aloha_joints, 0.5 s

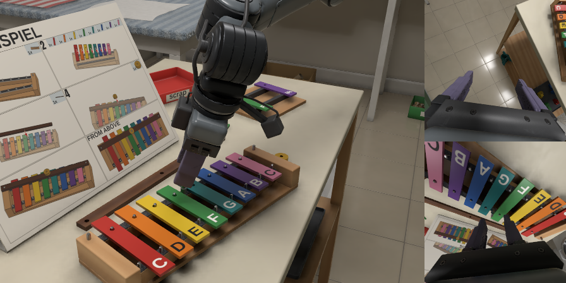R joints 36 16 -21 57 -46 -85 100, 604 -319 91, 8 -36 -93, 72 67 -19, 38. L joints 86 31 -118 113 -48 -35 -32, 456 93 164, 40 -15 -91, -26 -97 5, 94. Torso joints 530. Base. Camera 1030 160 474, -63 -62 -47, -71 70 2
[1.499, 0.544, -2.053, 1.972, -0.835, -0.615, -0.556, 1.00, 0.636, 0.278, -0.365, 0.991, -0.801, -1.490, 1.749, 0.40, 0.530, 0.000, 0.000, 0.000]

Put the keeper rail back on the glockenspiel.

[1.499, 0.544, -2.052, 1.973, -0.837, -0.615, -0.554, 1.00, 0.656, 0.470, -0.500, 1.070, -1.189, -1.168, 1.166, 0.40, 0.529, 0.000, 0.000, 0.000]
